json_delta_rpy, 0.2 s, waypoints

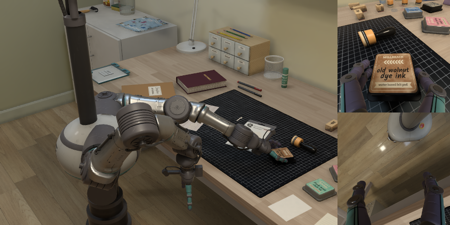R 253 -163 822, 0 0 -100, 0 100 0, 83, tips 0 -50 96, 8 49 97, -8 49 97. L 595 68 784, 84 10 -53, 5 -99 -11, 65, tips 0 37 96, 8 -41 97, -8 -37 98. Camera 154 -1154 1627, 5 88 -47, 100 -7 -4

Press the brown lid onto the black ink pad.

{"left": {"position": {"x": -0.1, "y": 0.3, "z": 10.3}, "rotation": {"roll": 0.4, "pitch": 0.0, "yaw": 0.0}, "thumb": {"thumb_x": 0.0, "thumb_y": -0.8, "thumb_z": 0.1}, "index": {"index_x": 0.0, "index_y": 1.4, "index_z": 0.0}, "middle": {"middle_x": 0.0, "middle_y": 1.0, "middle_z": 0.2}}}
